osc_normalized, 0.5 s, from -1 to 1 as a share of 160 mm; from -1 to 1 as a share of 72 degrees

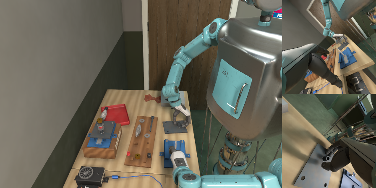R 232 -210 26, 25 0 -97, -89 41 -22, 30, tips 15 24 124, 24 68 126, 7 70 125. L 403 138 131, -6 -44 -90, 11 89 -44, 96, tips 15 12 123, 24 -105 124, 6 -106 125. Base. Camera 657 649 825, -20 -82 -53, -97 25 -3

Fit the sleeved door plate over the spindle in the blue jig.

[0.000, 0.000, 0.000, 0.000, 0.000, 0.000, 0.61, 0.001, 0.036, 0.008, -0.003, -0.061, -0.001, 0.000, -0.037, 0.004, 0.000, 0.000, 0.000, 0.000, 0.000, 0.000, -1.00, 0.000, 0.000, 0.000, 0.000, 0.000, 0.000, 0.000, 0.000, 0.000, 0.000, 0.000, 0.000]
